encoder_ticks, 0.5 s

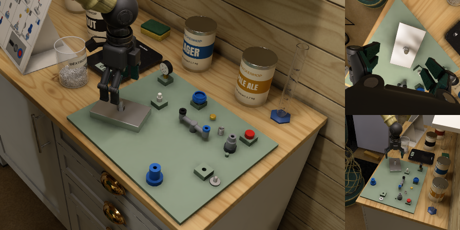R joints 145 -13 -19 103 28 -50 44, 735 -285 122, -2 0 -100, 95 31 -1, 106. Torso joints 593. Camera 123 -903 827, 60 43 -68, 63 -77 6
3701,1903,1833,3221,2362,1475,2553,106,593

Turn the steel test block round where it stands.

3680,1902,1841,3221,2372,1502,2571,106,594
